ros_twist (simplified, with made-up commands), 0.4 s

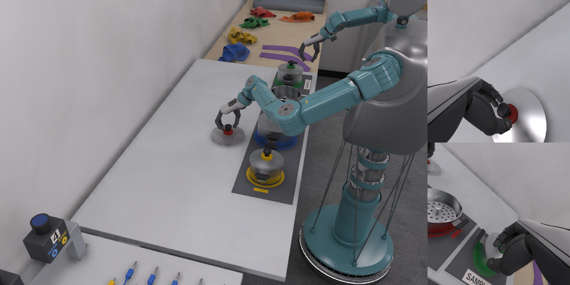R 440 -299 1023, 0 0 -100, 98 17 0, 26, tips 15 26 124, 21 67 125, 4 67 125. L 571 269 905, 0 0 -100, -81 -59 0, 38, tips 15 -20 124, 21 -73 125, 4 -73 125. Base. Camera -59 1418 1796, 42 -68 -60, -85 -52 0

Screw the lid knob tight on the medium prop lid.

right_twist: {linear: {x: 0.000, y: 0.000, z: 0.000}, angular: {x: 0.00, y: 0.00, z: 0.00}}
right_gripper: {position: 0.026}
right_thumb: {thumb_x: 0.000, thumb_y: 0.000, thumb_z: 0.000}
right_index: {index_x: 0.000, index_y: 0.000, index_z: 0.000}
right_middle: {middle_x: 0.000, middle_y: 0.000, middle_z: 0.000}
left_twist: {linear: {x: 0.006, y: -0.002, z: 0.001}, angular: {x: 0.00, y: 0.00, z: 0.60}}
left_gripper: {position: 0.029}
left_thumb: {thumb_x: 0.001, thumb_y: -0.012, thumb_z: 0.000}
left_index: {index_x: 0.000, index_y: 0.010, index_z: 0.000}
left_middle: {middle_x: 0.000, middle_y: 0.008, middle_z: 0.000}
cmd_vel: {linear: {x: 0.000, y: 0.000}, angular: {z: 0.000}}
